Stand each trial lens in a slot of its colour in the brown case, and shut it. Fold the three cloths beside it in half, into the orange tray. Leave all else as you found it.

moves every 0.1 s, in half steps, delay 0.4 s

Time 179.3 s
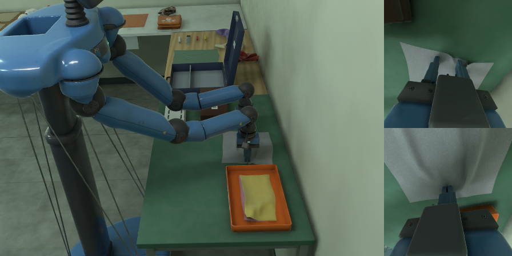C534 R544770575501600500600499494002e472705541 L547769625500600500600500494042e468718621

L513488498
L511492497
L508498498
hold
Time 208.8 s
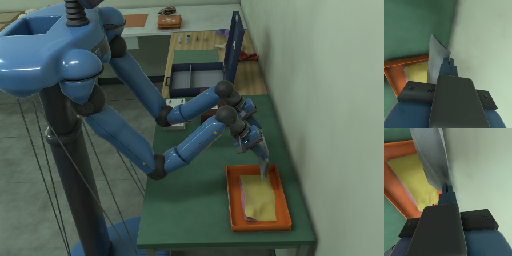C534 R554727524562578499578438499002e453727517 L555727573562578499578438498002e456724599

R506500439499500493500 L505500438499498493500
R506502439499500493500 L504502443499498493500
R506506444501500494500 L505504446499500493500
R507510451500500496500 L507508451
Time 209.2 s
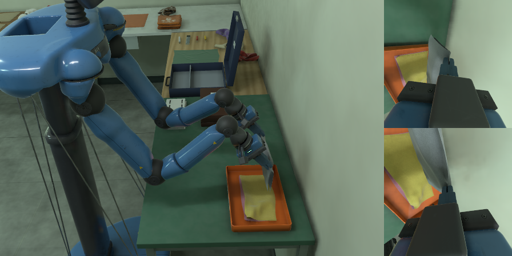C534 R556727511566575499575434499002e452728512 L557727559566576499576434499002e456722593

R506512457498500495500 L506512457500500496500
R504518468 L504518468500500496500
R503524479 L503524479
R501524489 L502524492
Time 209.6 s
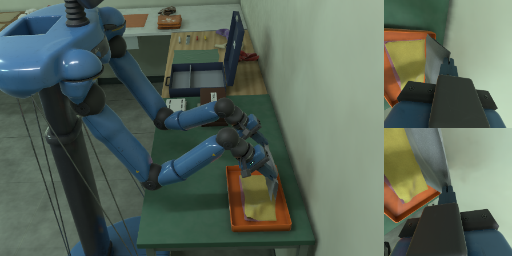C534 R557728498569572499572431499002e450729506 L558728546569572499572431500002e457719587

R501522498 L501522498
R499518502 L499518502
R499514502 L499512502
R500506500501500498500 L500506500
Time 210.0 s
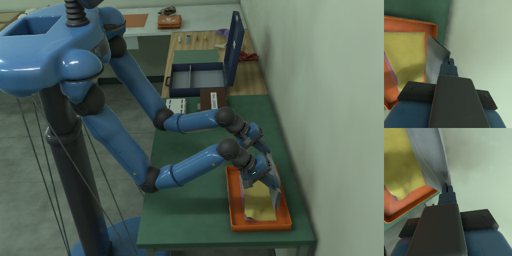C534 R558733491571571499571429500002e448730504 L559733540571571499571429500002e456718584

L500502500
hold
hold
hold
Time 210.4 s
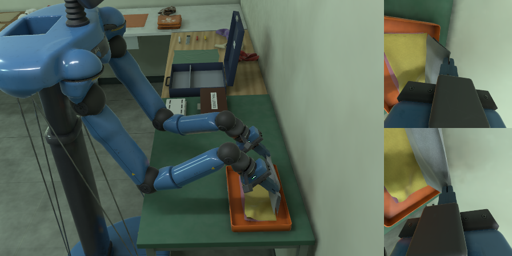C534 R559737492571571499571429500002e447731504 L559736540571571499571429500002e456719584

hold
hold
hold
hold
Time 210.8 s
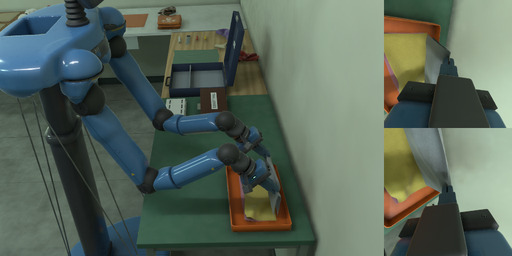C534 R559737491571570499570429499002e446731504 L559736540571571499571429500002e456719584

hold
R500502500 L497502501
R497506501 L497506501
R496510500 L497510501
R496514500 L496514500
R493518501 L493518501
R490522501 L491522500
R488522500 L488522500
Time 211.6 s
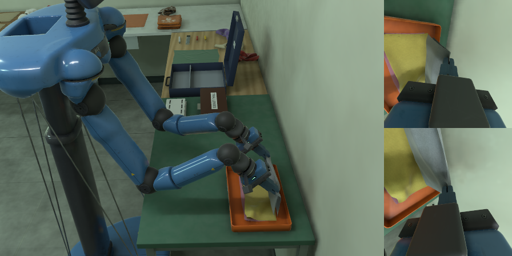C534 R558737491571570499570429499002e446731504 L559737540571571499571429500002e455719584

R487520499 L486520501
R482520499 L482520499
R481520501 L482518499
R481518501 L481518501
